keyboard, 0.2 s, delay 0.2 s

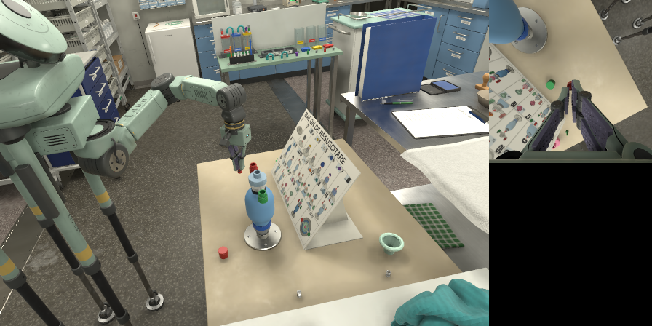R -73 593 857, 0 100 0, -88 0 47, 4. Base. Camera 767, -5 57 82, 100 10 0

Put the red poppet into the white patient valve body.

> d14 r41 s29 q3 x4
